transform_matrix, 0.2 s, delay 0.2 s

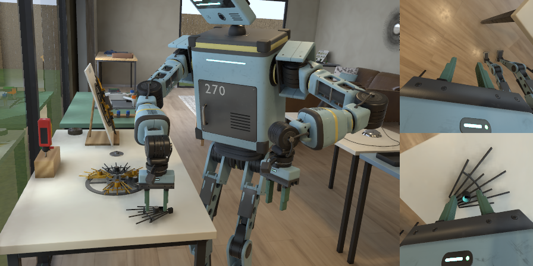R 537 7 32, -1 0 -100, 63 -78 -1, 45. L 418 363 112, 0 1 -100, -36 -93 0, 45. Base. Camera 1413 693 598, -82 -50 -27, -53 84 5
right matrix: 0.778 0.628 -0.005 0.537 0.628 -0.778 0.003 0.007 -0.002 -0.006 -1.000 0.032; gripper: 0.045
left matrix: 0.934 -0.357 -0.001 0.418 -0.357 -0.934 0.006 0.363 -0.003 -0.005 -1.000 0.112; gripper: 0.045
base: 0.000 0.000 0.000

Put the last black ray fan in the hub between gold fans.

right matrix: 0.778 0.628 -0.003 0.537 0.628 -0.778 0.008 0.006 0.003 -0.008 -1.000 0.029; gripper: 0.000
